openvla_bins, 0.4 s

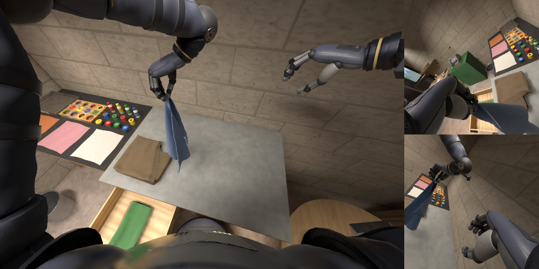R 274 -153 399, -26 36 90, -66 -75 10, 38, tips 15 20 125, 21 74 125, 4 73 125, -13 74 122, -28 76 109. L -126 -135 454, -12 72 68, 98 -1 18, 0, tips 12 -37 125, 21 -50 126, 3 -51 126, -13 -47 121, -28 -49 109. Base. Head 0 53. Camera 1627, 0 -61 -80

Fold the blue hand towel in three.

128 128 128 128 128 128 102 128 128 128 128 128 128 128 128 128 128 128 128 128 128 128 128 128 128 128 128 128 0 128 128 128 128 128 128 128 128 128 128 128 128 128 128 128 128 128 128 128 128
